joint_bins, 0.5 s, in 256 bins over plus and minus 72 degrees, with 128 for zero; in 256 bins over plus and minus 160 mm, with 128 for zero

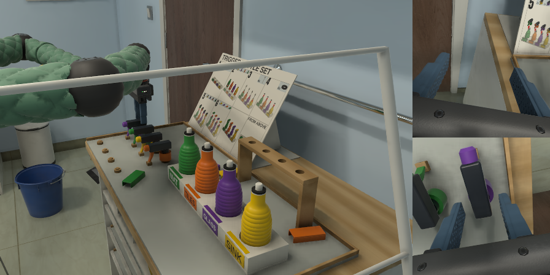R joints 96 4 -94 92 -84 86 -113, 675 260 76, 0 0 -100, -35 94 0, 44. L joints 86 86 -94 137 19 -58 -99, 679 443 114, 91 10 -41, 11 -99 0, 78. Torso joints 571. Base. Camera 752 -969 498, 11 92 -38, 99 -12 0

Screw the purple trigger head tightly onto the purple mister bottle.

127 128 127 128 127 127 129 102 128 128 128 128 128 128 128 181 128 128 128 128
